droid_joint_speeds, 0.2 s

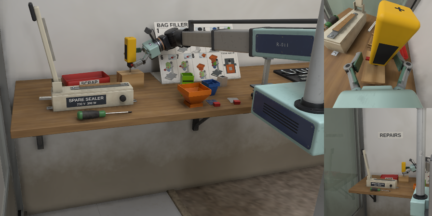R joints -16 82 178 178 68 -77 71, 804 433 887, -10 91 -40, 95 21 25, 80. Torso joints 605. Base. Camera -733 817 1296, 88 -31 -37, -32 -95 3

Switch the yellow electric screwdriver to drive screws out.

[0.00, 0.00, 0.000, 0.000, 0.00, 0.00, 0.00, 0.17, 0.000, 0.000, 0.000, 0.00]
